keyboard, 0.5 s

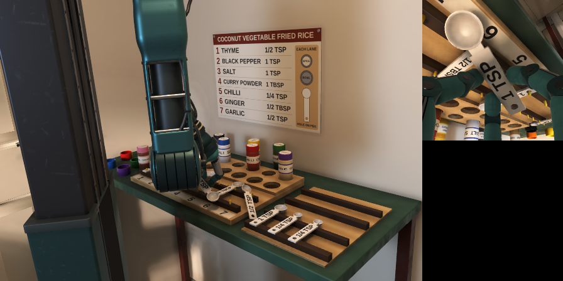R -50 394 965, 0 92 40, -86 -20 47, 26, tips 0 -20 153, 22 13 153, -17 10 153. Base. Camera 479, -2 28 96, 100 7 0

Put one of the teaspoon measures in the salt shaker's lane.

> a33 r4 w62 k11 q38 l10 x3
